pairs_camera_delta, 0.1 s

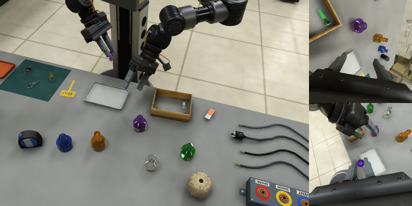R -173 -199 963, 44 77 47, -47 64 -61, 21. L -83 -65 959, -47 84 28, -56 -3 -83, 78. Camera 1613, 8 -66 -75

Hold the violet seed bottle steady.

R: position x=-1 y=+0 z=+0 rotation rx=+0.1 ry=-0.1 rz=-0.1 grip=-21 | L: position x=+4 y=+16 z=-5 rotation rx=-5.5 ry=+8.1 rz=-0.2
